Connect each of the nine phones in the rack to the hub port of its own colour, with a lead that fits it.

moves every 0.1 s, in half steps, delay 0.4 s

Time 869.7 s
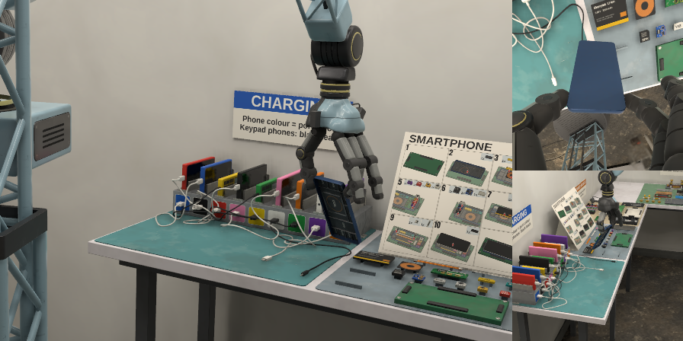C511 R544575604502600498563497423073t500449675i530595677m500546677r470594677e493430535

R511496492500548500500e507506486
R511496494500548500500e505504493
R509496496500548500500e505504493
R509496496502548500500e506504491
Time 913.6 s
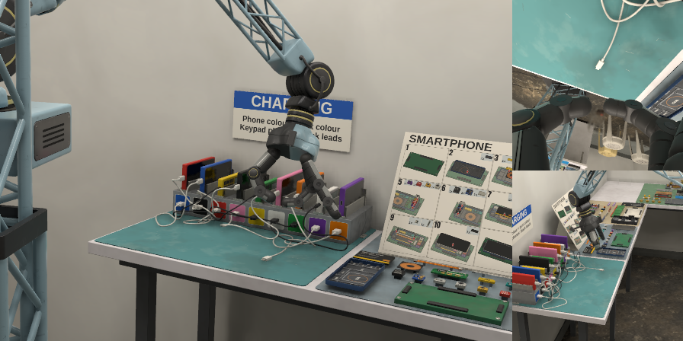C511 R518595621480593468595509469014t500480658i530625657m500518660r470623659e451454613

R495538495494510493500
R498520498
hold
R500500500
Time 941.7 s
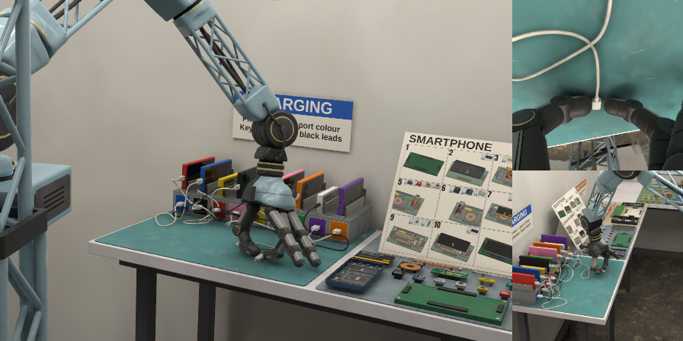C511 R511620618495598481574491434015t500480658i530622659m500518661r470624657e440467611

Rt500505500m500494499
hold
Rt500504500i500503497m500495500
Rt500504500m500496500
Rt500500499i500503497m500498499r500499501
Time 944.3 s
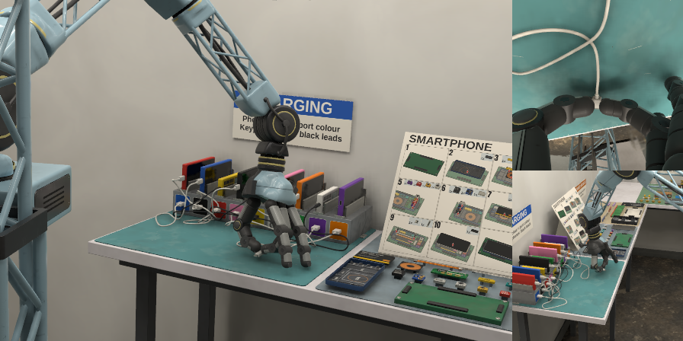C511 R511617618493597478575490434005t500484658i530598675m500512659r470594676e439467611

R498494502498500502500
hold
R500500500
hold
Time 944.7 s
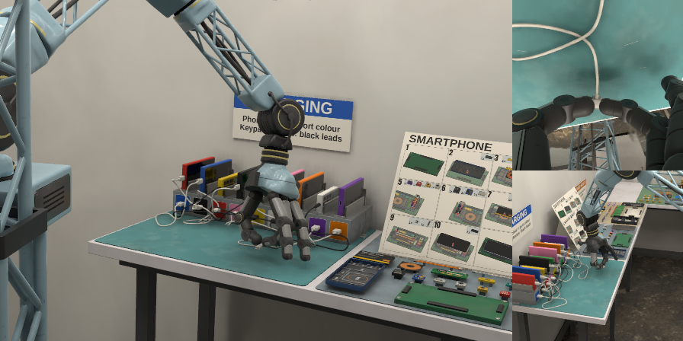C511 R511613618490596474575490434005t500484658i530595676m500512659r470594676e438467611

hold
hold
R502484502t500511493i500501499m500485492r500502499
R505468503500498500500t500513491m500481489
R509452506505492505500r500501500
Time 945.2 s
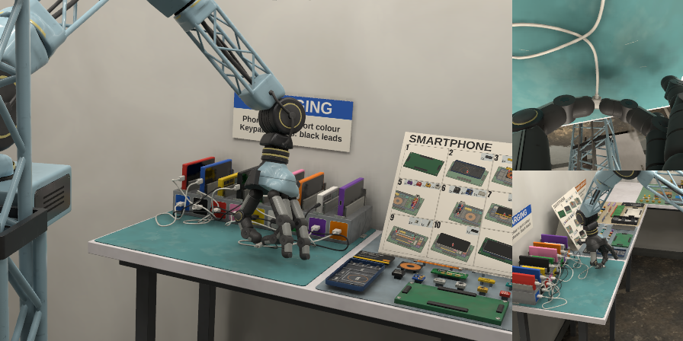C511 R511613618489596474575491434005t500484658i530595676m500512659r470594676e439467611

R516444509510484510500t500514491i500499500
R522442508522470518500e540454447
R524446509532456524500r500499500
R527452511538448527500
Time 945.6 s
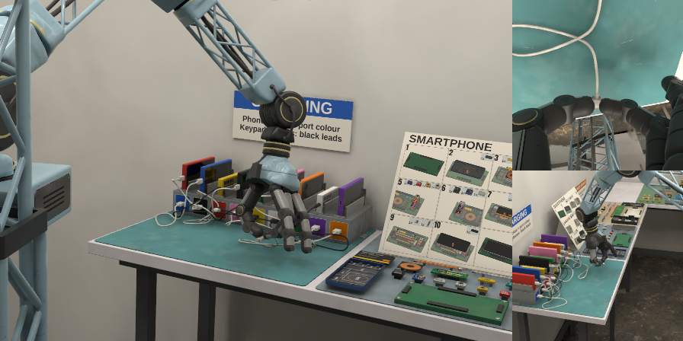C511 R512607619489596475577493436005t500484658i530596676m500512660r470596676e438464609

R527458511542448526500
R527462511543448521500
R527466511547446519500
R527472513550448516500
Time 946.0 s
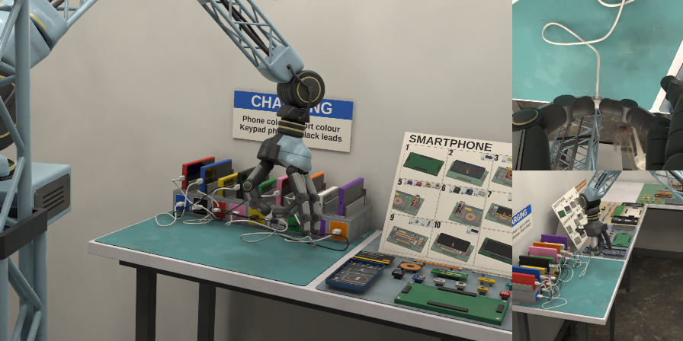C511 R517596621479597491591516463005t500484658i530594676m500512660r470595676e450454595

R529476512552448514500
R527480513555450511500
R527486513557452508500
R529488510560454504500
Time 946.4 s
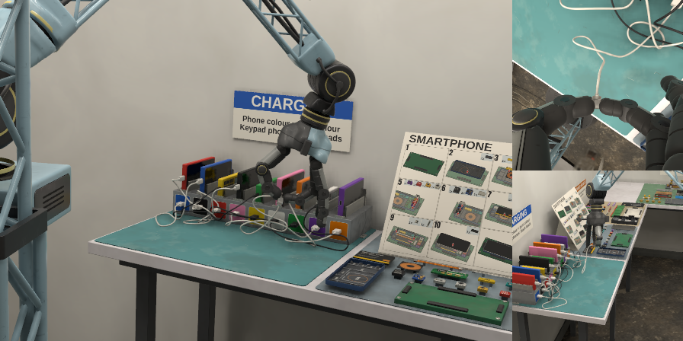C511 R522588625466593512594533510005t500484658i530594676m500512660r470595676e465451579

R527492513562454501500
R527494513563456499500
R527500513564460495500
R528502515566464492500
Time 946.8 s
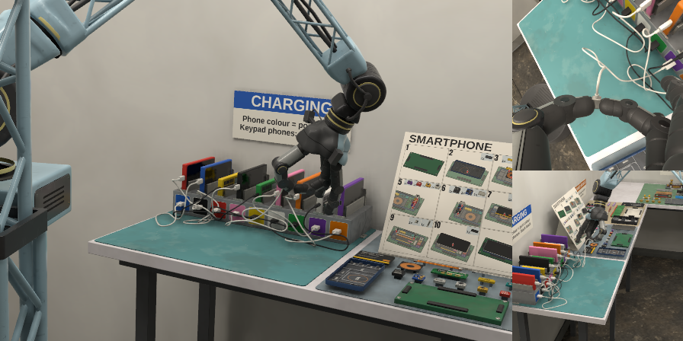C511 R528584628453582532580524556005t500484658i530594676m500512660r470595676e481455565

R526504515568466492500e567568447
R528510515567468488500
R528514517568472486500
R528516517570476485500
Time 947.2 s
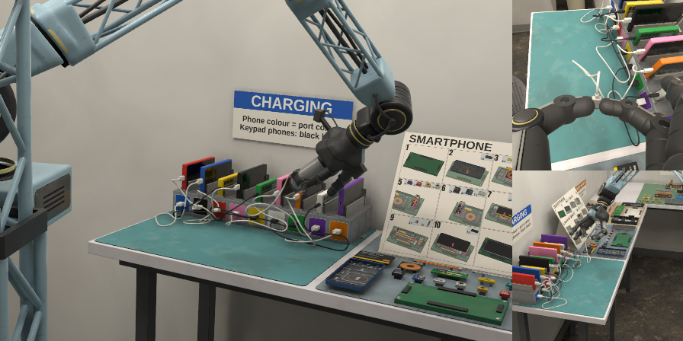C511 R533583631443565550557488581005t500484658i530594676m500512660r470595676e495465552

R528520517570480483500
R526524519570484481500
R527526521570488481500
R527530523569492479500e534620478
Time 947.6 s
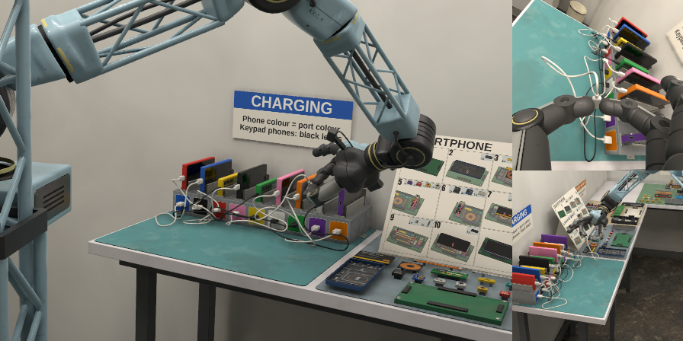C511 R539585635436543563534442574005t500484658i530594676m500512660r470595676e508483541

R528534527567496480500e522620510
R527536531556498482500e512614528
R526538535542500487500e505612523
R522530534523502493500
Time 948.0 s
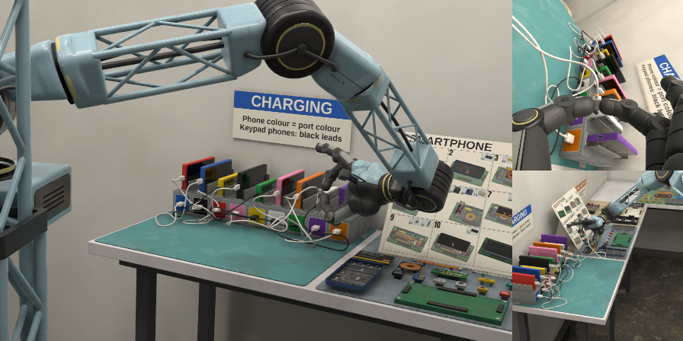C511 R545590639433519572515409538005t500484658i530594676m500512660r470595676e518507535

R517522531
R508510519
R501506506
Rt500514491m500479487
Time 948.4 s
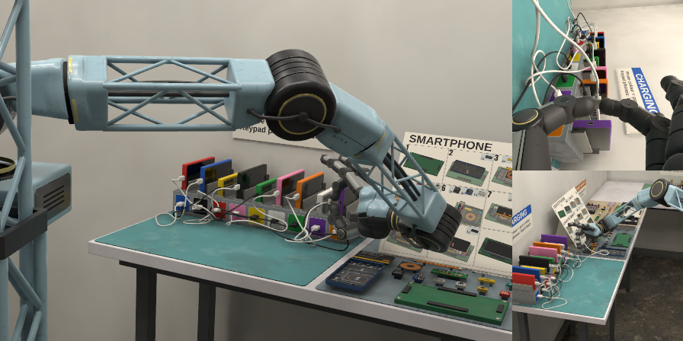C511 R551597646433502574505400507005t500484658i530594676m500512660r470595676e519530540

hold
hold
R500498500
hold
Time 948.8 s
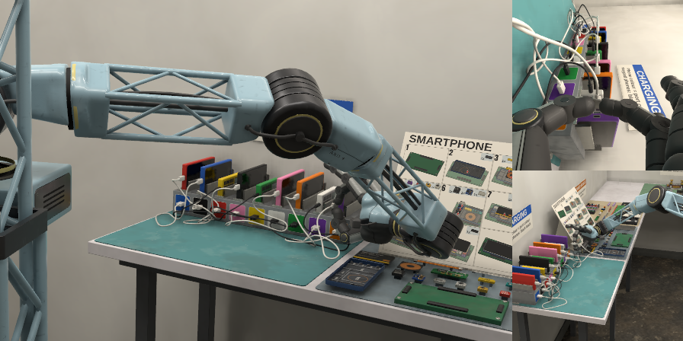C511 R552598649434502575505400507005t500484658i530594676m500512660r470595676e519534542

hold
R500498500
hold
hold
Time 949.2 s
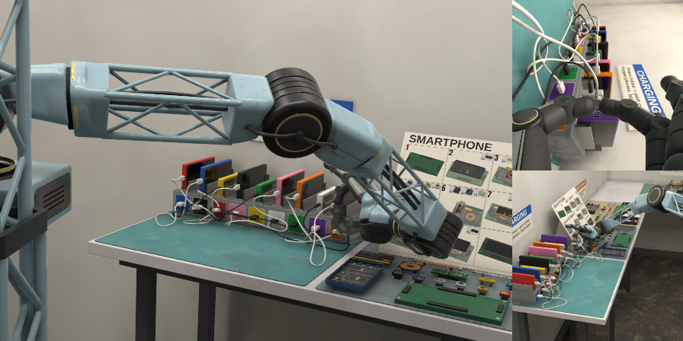C511 R553598649434502575505400507005t500484659i530594676m500512660r470595676e519534542

hold
R501500504
R506500507500500498500
R508500511499500496500
R509498512
R508498511498500498500
R506500509498500498500
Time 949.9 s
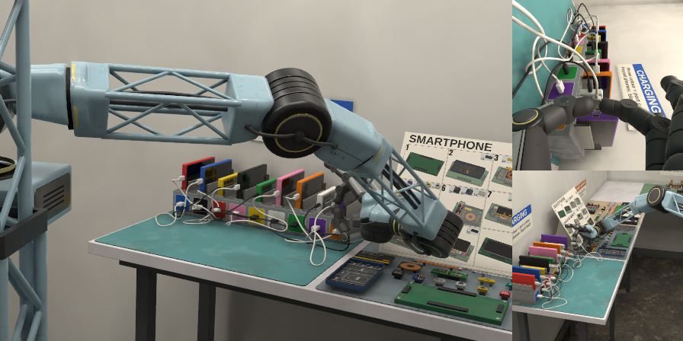C511 R553598650434503575504400507005t500484659i530594676m500512660r470595676e518534543

R503500504500500498500
hold
R500500500
hold
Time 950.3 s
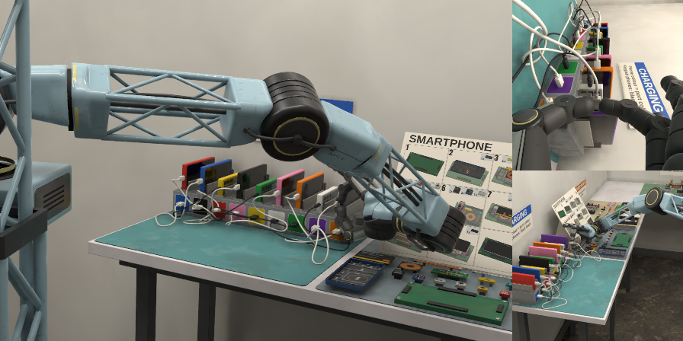C511 R555598652433505575503400509005t500484659i530594676m500512660r470595676e518536546

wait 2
R500500502
R501500504
R499500504
hold
